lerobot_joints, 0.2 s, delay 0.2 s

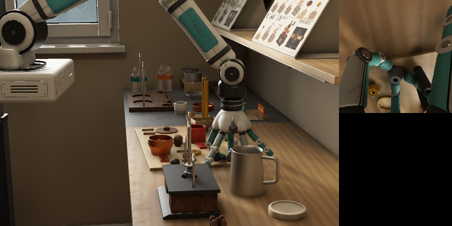R joints 7 52 89 0 38 -129, 644 -76 9, 1 0 -100, -53 85 -1, 31, tips 0 -23 132, 113 -37 129, 14 19 132, -14 19 132, -111 -36 131. Torso joints 722. Base. Camera 471 -1559 488, 0 97 -22, 100 0 -1
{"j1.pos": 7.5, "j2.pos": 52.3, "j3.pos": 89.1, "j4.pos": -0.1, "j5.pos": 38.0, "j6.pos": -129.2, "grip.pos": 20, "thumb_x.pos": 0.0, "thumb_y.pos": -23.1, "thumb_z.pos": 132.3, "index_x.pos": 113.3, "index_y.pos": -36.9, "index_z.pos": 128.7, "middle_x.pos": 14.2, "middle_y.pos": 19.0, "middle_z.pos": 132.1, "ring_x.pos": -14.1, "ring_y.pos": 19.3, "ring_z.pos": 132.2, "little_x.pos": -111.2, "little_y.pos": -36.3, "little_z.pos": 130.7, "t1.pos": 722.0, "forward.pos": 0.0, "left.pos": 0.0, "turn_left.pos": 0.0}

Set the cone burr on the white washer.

{"j1.pos": 7.5, "j2.pos": 52.4, "j3.pos": 89.2, "j4.pos": 0.0, "j5.pos": 38.0, "j6.pos": -129.2, "grip.pos": 8, "thumb_x.pos": 0.0, "thumb_y.pos": -18.3, "thumb_z.pos": 129.6, "index_x.pos": 107.7, "index_y.pos": -34.9, "index_z.pos": 133.3, "middle_x.pos": 10.8, "middle_y.pos": 14.6, "middle_z.pos": 130.0, "ring_x.pos": -10.8, "ring_y.pos": 14.9, "ring_z.pos": 130.1, "little_x.pos": -107.6, "little_y.pos": -34.7, "little_z.pos": 133.3, "t1.pos": 722.0, "forward.pos": 0.0, "left.pos": 0.0, "turn_left.pos": 0.0}
